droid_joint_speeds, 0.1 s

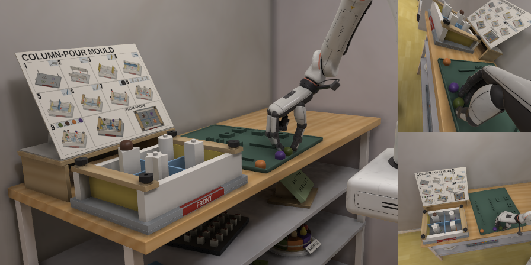R joints 40 26 113 36 58 -138, 517 -205 34, 0 0 -100, 71 70 0, 20, tips 21 42 177, 34 88 178, 9 79 178, -14 57 94, -31 55 85. Torso joints 572. Base. Camera -125 1073 426, 60 -77 -23, -79 -61 -4

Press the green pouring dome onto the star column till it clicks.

[0.00, 0.00, 0.00, 0.00, 0.00, 0.00, 0.99, 0.005, 0.072, -0.030, -0.005, -0.033, -0.015, -0.005, -0.037, -0.020, 0.000, 0.000, -0.015, 0.000, 0.005, -0.015, 0.000, 0.000, 0.000, 0.00]
